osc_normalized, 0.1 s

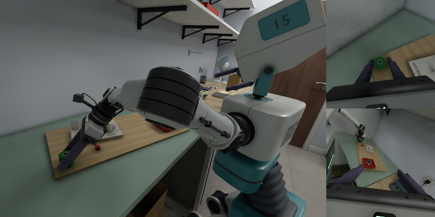R 310 -137 260, 51 79 -34, 85 -41 33, 128. L 359 633 37, 17 60 -78, 96 -27 0, 53. Base. Camera -146 669 402, 71 -61 -36, -62 -78 9

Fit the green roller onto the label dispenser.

[0.000, 0.000, 0.000, 0.000, 0.000, 0.000, -1.00, 0.000, 0.000, 0.000, 0.000, 0.000, 0.000, 0.79, 0.000, 0.000, 0.000]
